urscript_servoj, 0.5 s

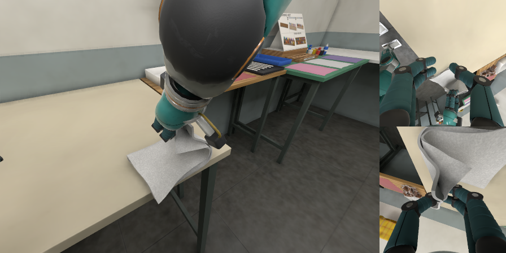R joints 94 51 -111 131 34 -84 13, 427 -182 876, 63 -20 -75, -10 94 -33, 0, tips 0 -8 144, 12 7 144, -12 5 144. L joints 116 57 -129 122 -118 19 80, 425 96 905, 27 -39 -88, 85 -33 41, 25, tips 0 22 146, 12 -21 147, -12 -20 147. Torso joints 485. Base. Head -34 34. Camera 181 -50 1060, 68 -47 -57, -57 -82 0
servoj([1.6386, 0.8916, -1.9289, 2.2935, 0.6008, -1.4730, 0.2270]) # right
rq_move(255) # right
set_thumb([0.000, -0.008, 0.144]) # right
set_index([0.012, 0.007, 0.144]) # right
set_middle([-0.012, 0.005, 0.144]) # right
servoj([2.0317, 0.9883, -2.2442, 2.1289, -2.0521, 0.3392, 1.3979]) # left
rq_move(204) # left
set_thumb([0.000, 0.022, 0.146]) # left
set_index([0.012, -0.021, 0.147]) # left
set_middle([-0.012, -0.020, 0.147]) # left
set_torso([0.485])
set_base([0.000, 0.000, 0.0000])
set_head([-0.6016, 0.6007])

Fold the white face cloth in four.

servoj([1.6180, 0.5850, -1.9455, 2.1194, 0.7043, -1.7150, 0.2105]) # right
set_thumb([0.000, 0.015, 0.130]) # right
set_index([0.012, -0.010, 0.135]) # right
set_middle([-0.012, -0.010, 0.136]) # right
set_thumb([0.000, 0.021, 0.146]) # left
set_index([0.012, -0.022, 0.147]) # left
set_base([0.000, 0.000, 0.0001])
